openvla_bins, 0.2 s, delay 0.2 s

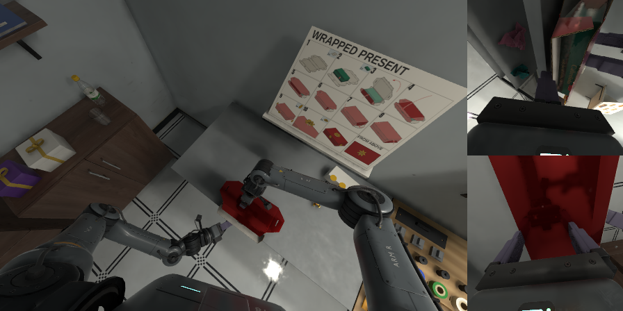R 72 209 802, -6 45 89, -57 72 -40, 89. L -19 338 804, 75 -14 65, 49 -55 -68, 0. Base. Camera 891, 0 -38 -92

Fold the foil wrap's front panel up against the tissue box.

128 128 128 128 128 128 241 134 120 131 131 133 126 0 128 128 128
